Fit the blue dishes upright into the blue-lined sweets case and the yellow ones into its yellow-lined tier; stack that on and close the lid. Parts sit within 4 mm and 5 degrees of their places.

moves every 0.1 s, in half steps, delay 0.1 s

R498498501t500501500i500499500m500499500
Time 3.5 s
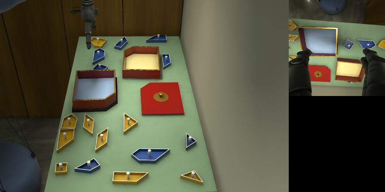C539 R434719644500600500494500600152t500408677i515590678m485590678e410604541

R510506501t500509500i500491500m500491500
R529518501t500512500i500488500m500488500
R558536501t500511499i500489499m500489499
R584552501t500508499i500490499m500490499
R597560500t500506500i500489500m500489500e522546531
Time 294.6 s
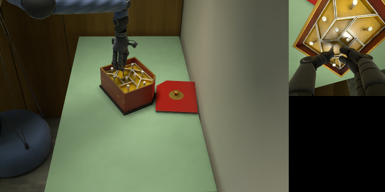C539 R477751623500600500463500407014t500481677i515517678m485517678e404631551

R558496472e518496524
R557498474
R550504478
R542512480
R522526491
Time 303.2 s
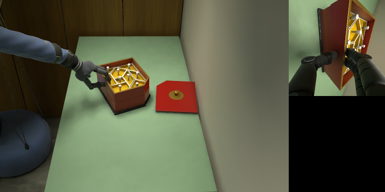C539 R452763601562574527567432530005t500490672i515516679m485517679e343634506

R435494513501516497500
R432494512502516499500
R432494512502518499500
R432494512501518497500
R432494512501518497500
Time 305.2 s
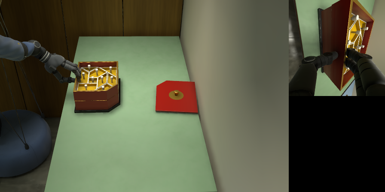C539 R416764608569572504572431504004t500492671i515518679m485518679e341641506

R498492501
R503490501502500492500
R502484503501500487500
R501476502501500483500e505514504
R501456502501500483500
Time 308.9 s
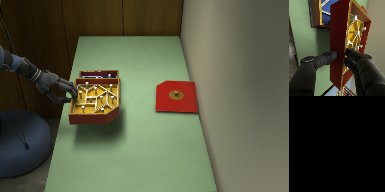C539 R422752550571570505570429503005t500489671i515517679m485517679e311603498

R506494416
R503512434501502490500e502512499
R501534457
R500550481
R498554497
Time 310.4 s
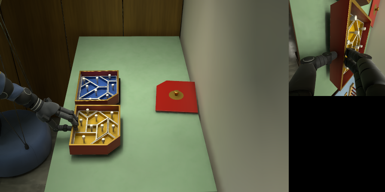C539 R424775529570571505571430503005t500489671i515517679m485517679e320614499

R497490502
R497488502503500486500
hold
hold
hold
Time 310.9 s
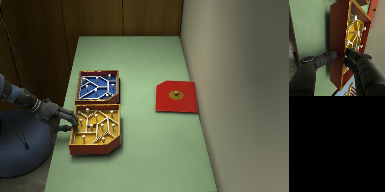C539 R424775529572570506569428503005t500489671i515517679m485517679e320615499

hold
R497492502
R496492500
hold
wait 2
R498494501
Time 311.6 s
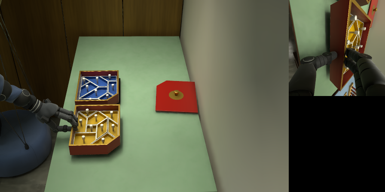C539 R423775529572570506570428503005t500489671i515517679m485517679e320615499

R498500501
R498510501501500487500
R498514501
R498510501
R497504502
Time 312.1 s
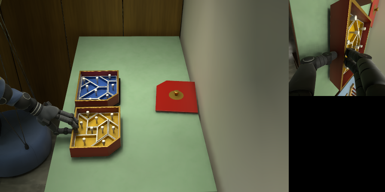C539 R424779529572569506569428503005t500489671i515517679m485517679e323618499

R497498502
hold
R497496502
hold
hold
R498502501501500502500t500510496i500487494m500487494
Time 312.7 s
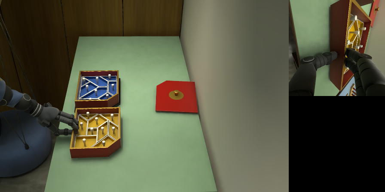C539 R424780529573569506569427503005t500490671i515517679m485517679e324619500

Rt500499500i500499500m500499500
Rt500498500i500501500m500501500
Rt500496501i500502500m500502500
Rt500495501i500503500m500503500
Rt500491503i500507499m500507499
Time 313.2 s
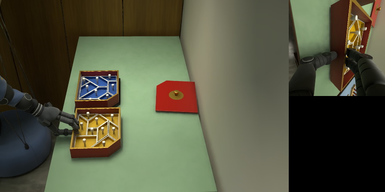C539 R424781529571570506570429503009t500488671i515520680m485520680e324619500

R497496502t500487504i500505499m500505499
Rt500490504i500502499m500502499
Rt500496502
Rt500500501i500499499m500499499
hold
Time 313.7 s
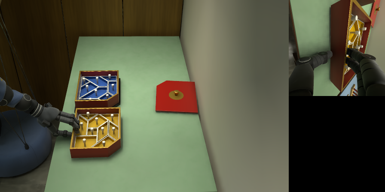C539 R424781529572569506569428503026t500476676i515524678m485524678e324620500

Rt500500501
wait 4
R496496500
hold
hold
Ri500499500m500499500
hold
R498494501
R498488501
R497476502
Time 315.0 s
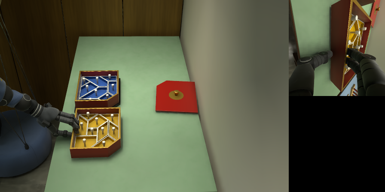C539 R424781529572569506569428503026t500475677i515524678m485524678e324620500

R497452502
R497426502
R498408501
R500406507496496500500e447440496
R509428532482480505500
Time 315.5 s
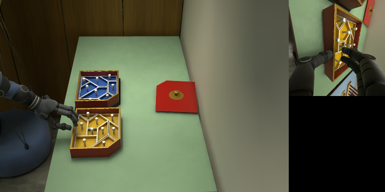C539 R423767529572569505569428503026t500475677i515523678m485523678e316609499

R519456559464462511500
R526480578453448516500
R528490582450442518500
R529494586451438519500
R527494587452438518500
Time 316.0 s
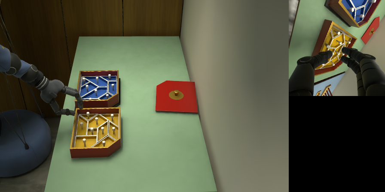C539 R428756544563578505566443549026t500475677i515523678m485523678e314605499

R527494587455436519500
R527496587458434520500
R527496587461432520500
R527496587462430519500
R529496586465428520500
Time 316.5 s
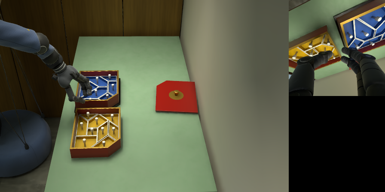C539 R435756566546589504527481595026t500475677i515523678m485523678e328618501

R529498586468428520500
R530496588471428521500
R529498586473428522500e605570549
R527498587476426522500
R530496588480424520500
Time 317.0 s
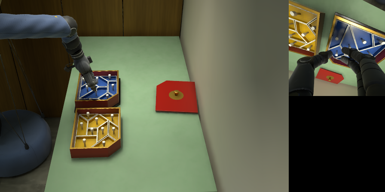C539 R442756589527596503462508592026t500475677i515523678m485523678e351636509

R528498589482424521500
R528498589485424521500
R528502593488426522500
R531508597491430520500e605534590
R527520594495452515500e596508584
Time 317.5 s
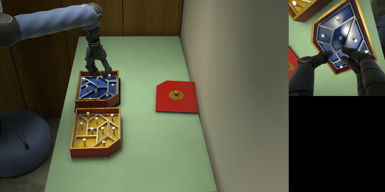C539 R450756611508600501410506543026t500475677i515523678m485523678e378650528

R523530585498474508500e585484574
R517528565499490503500e560480554
R511518543e540482536
R503508519
hold
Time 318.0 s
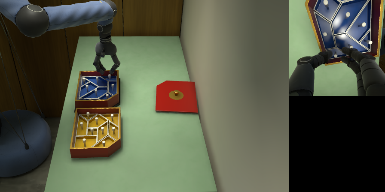C539 R456763630500600500402500520026t500475677i515523678m485523678e397648545

hold
hold
R498490489500508500500e498484494
R497486473500518500500e491470482
R490484443500538500500e471472462
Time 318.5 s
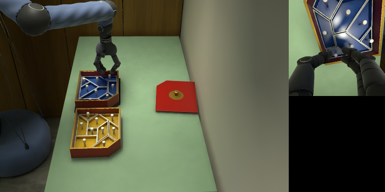C539 R456763630500600500402500522026t500475677i515523678m485523678e397646545

R479488419500554500500e451482446
R474490403500564500500
R472494404500568500500
R473496406500566500500
R475496412500562500500
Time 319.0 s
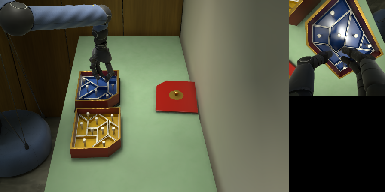C539 R451761609500600500425500566026t500475677i515523678m485523678e385640532

R481494429500552500500
R486494452498536501500
R491496475498518501500
hold
hold
